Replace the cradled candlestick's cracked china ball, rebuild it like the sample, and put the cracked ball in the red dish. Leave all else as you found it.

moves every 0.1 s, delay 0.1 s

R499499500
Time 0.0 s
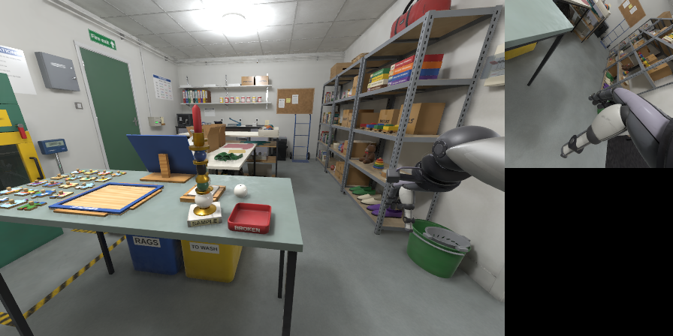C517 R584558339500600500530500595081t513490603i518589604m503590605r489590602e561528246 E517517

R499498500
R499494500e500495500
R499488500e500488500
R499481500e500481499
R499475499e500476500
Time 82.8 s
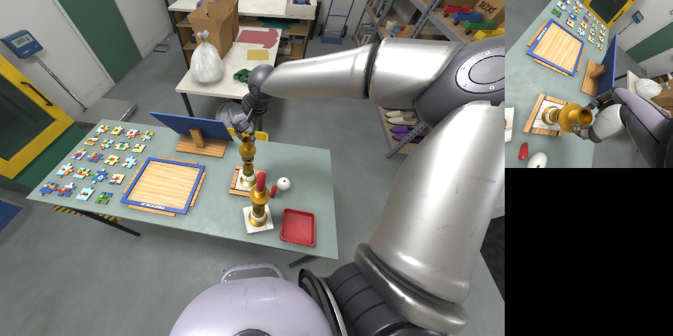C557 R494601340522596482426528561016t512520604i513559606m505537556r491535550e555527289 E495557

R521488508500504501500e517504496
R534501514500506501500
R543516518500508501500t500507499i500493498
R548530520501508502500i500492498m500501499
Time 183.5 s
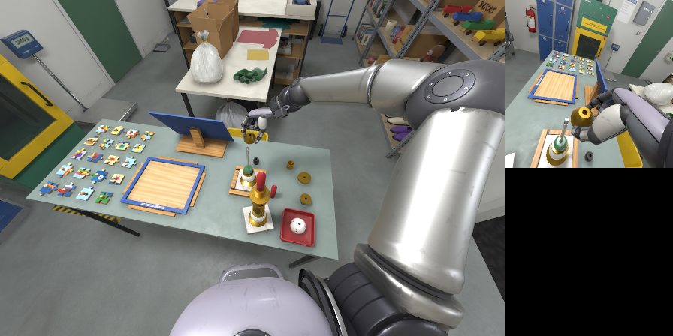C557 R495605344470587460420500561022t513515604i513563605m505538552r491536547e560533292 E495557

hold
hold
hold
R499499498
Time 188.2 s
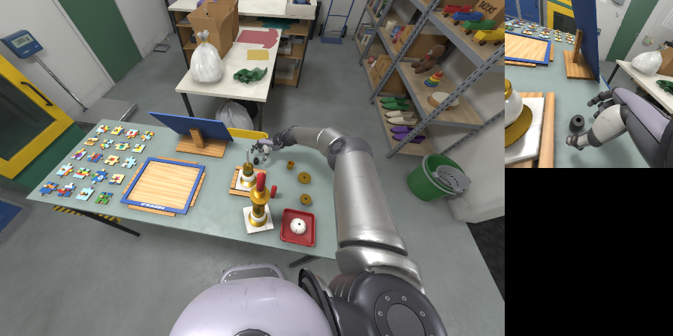C557 R504659368461586468436500577041t513503604i513575605m505536562r492533555e552579307 E495557

hold
R498513497t500504500i500496500
R496524496t500512500i500488500
R496524496
Rt500510500i500489500
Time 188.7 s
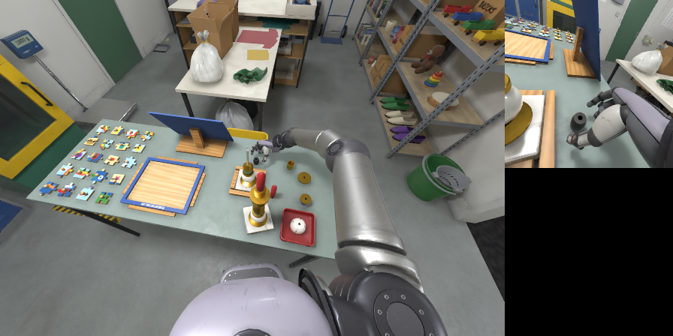C557 R503663367461586468436500577031t513509605i513568606m505536562r492533555e550584307 E495557

R498505498t500509500i500488500
Rt500508500i500488500
Rt500509500i500494500
Rt500507500i500496500
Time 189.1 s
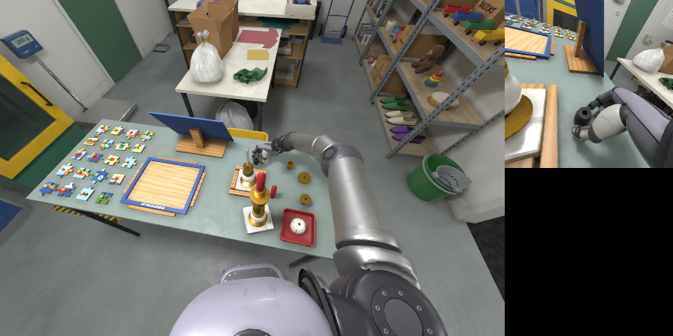C557 R503666367461586468436500577015t513519605i513556606m505536562r492533555e550585307 E495557

Rt500503499i501494498
Rt500504498i501491497m500500497r500500498
R499494499
R499487499t500510498i501490498r500500497
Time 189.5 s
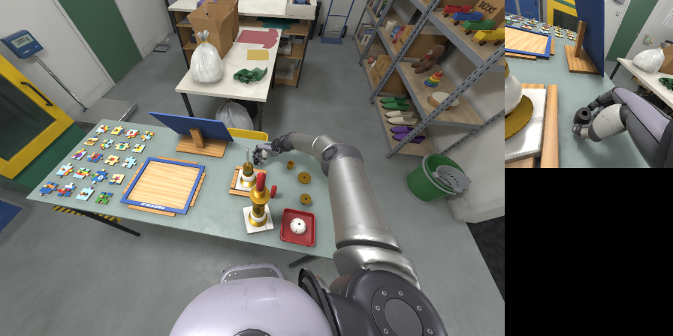C557 R503666367461586468436500577014t513518605i513554605m506536561r492534554e550585307 E495557

R499473499m500500497
R499460497500499500500i501492499r500500498
R498447494500498500500
R497438490500496500500i502490498m500500497r500500498
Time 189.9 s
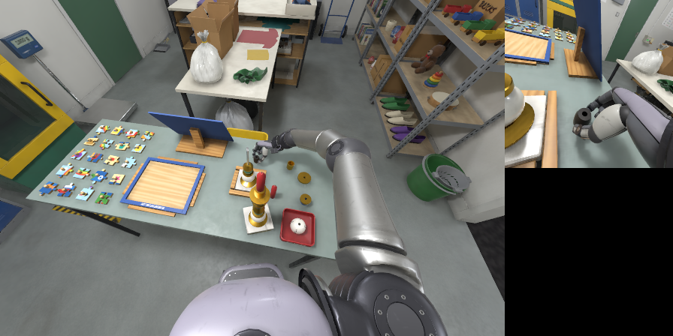C557 R503657367462587468436500576014t512519604i512554606m506536557r492534552e553575307 E495557

R495433486500494500500e510442493
R493432483500493500500
R493432480500492499500t501509498i501490497m500501499r500501498
R492432479499492500500
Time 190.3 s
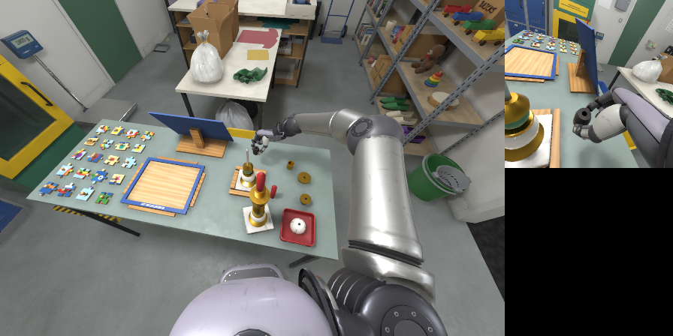C557 R501637363463587466431499573014t512519605i513554606m506536555r492534550e557557304 E495557

R492432478499492500500
R492433478499491500500
R492436477500491500500r500501499
R491441474500492500500
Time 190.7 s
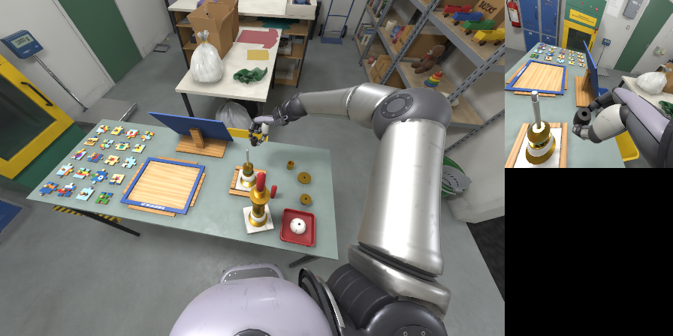C557 R499615356467586462425500566014t513519605i513554606m506537554r492535549e558542298 E495557

R489458468500494500500
R487476463500496500500
R488492465
R490500472
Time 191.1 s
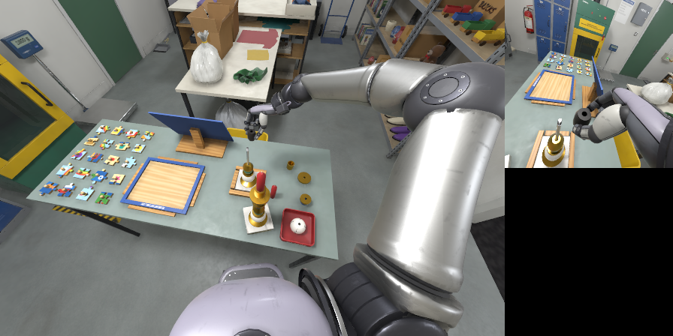C557 R496603347469587461421500561014t513519605i513554606m506537554r492535548e560533292 E495557

R494503482
R496502491499499500500
hold
hold
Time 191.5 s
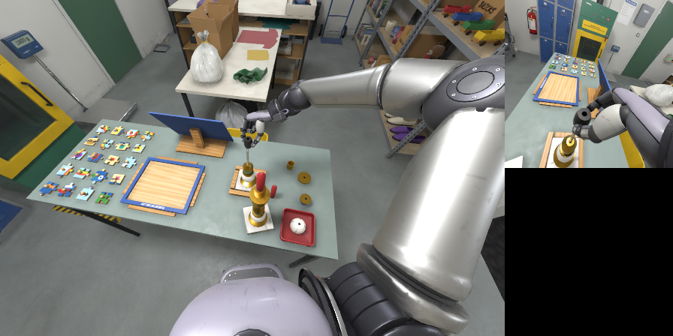C557 R494604341469586460420500561014t513519605i513554606m506537554r492535548e561532290 E495557

hold
R497500499
R496502500
R496505500
